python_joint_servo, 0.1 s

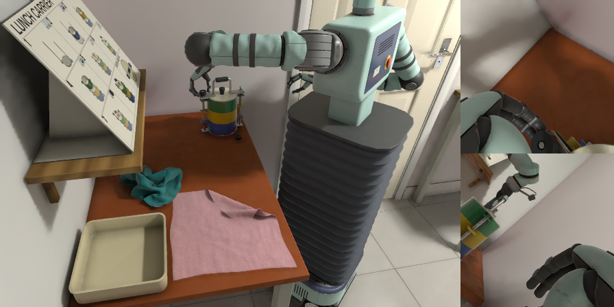R joints -30 32 -14 129 98 -17 -70, 302 -173 120, 59 41 -70, 58 39 72, 22, tips 13 22 105, 18 56 106, 4 56 105. L joints 79 56 -82 103 100 -107 154, 490 209 187, -13 -18 -97, -57 -79 22, 31, tips 13 -17 104, 17 -61 105, 3 -61 105. Torso joints 321. Base. Camera -336 1055 753, 51 -63 -59, -77 -63 1
right.servo_j([-0.531, 0.555, -0.241, 2.251, 1.702, -0.289, -1.217])
right.gripper.move(0.022)
right.move_thumb(0.013, 0.022, 0.105)
right.move_index(0.018, 0.056, 0.106)
right.move_middle(0.004, 0.056, 0.105)
left.servo_j([1.380, 0.974, -1.423, 1.793, 1.747, -1.874, 2.694])
left.gripper.move(0.031)
left.move_thumb(0.013, -0.017, 0.104)
left.move_index(0.017, -0.061, 0.105)
left.move_middle(0.003, -0.061, 0.105)
torso.move(0.321)
base.move(0.000, 0.000, 0.000)

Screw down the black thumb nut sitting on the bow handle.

right.gripper.move(0.021)
right.move_thumb(0.012, 0.022, 0.105)
right.move_index(0.017, 0.056, 0.105)
left.servo_j([1.377, 0.974, -1.419, 1.794, 1.739, -1.868, 2.675])
left.gripper.move(0.029)
left.move_thumb(0.013, -0.020, 0.104)
left.move_index(0.018, -0.059, 0.105)
left.move_middle(0.003, -0.059, 0.105)
